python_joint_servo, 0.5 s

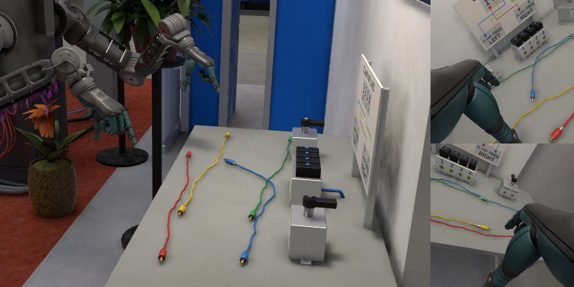R joints -3 63 4 137 41 -82 55, 455 -334 1035, 9 9 -99, 96 -26 7, 72, tips 15 -12 123, 15 106 124, 6 44 74, -10 40 66. L joints 44 27 -34 111 32 -92 36, 577 120 1069, 5 -9 -99, -99 15 -7, 72, tips 15 12 123, 15 -106 124, 6 -44 74, -10 -40 66. Torso joints 380. Base. Camera 976 -1655 1518, -18 93 -33, 98 20 3
right.servo_j([-0.046, 1.095, 0.078, 2.389, 0.718, -1.433, 0.968])
right.gripper.move(0.072)
right.move_thumb(0.015, -0.012, 0.123)
right.move_index(0.015, 0.106, 0.124)
right.move_middle(0.006, 0.044, 0.074)
right.move_ring(-0.010, 0.040, 0.066)
left.servo_j([0.765, 0.470, -0.586, 1.942, 0.558, -1.606, 0.628])
left.gripper.move(0.072)
left.move_thumb(0.015, 0.012, 0.123)
left.move_index(0.015, -0.106, 0.124)
left.move_middle(0.006, -0.044, 0.074)
left.move_ring(-0.010, -0.040, 0.066)
torso.move(0.380)
base.move(0.000, 0.000, 0.000)

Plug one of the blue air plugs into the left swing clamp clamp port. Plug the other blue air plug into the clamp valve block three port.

right.servo_j([-0.051, 1.095, 0.084, 2.391, 0.719, -1.433, 0.967])
right.move_index(0.016, 0.106, 0.124)
left.servo_j([0.763, 0.470, -0.586, 1.944, 0.558, -1.607, 0.630])
left.move_index(0.016, -0.106, 0.124)
left.move_ring(-0.010, -0.041, 0.066)
base.move(0.130, 0.009, -0.021)
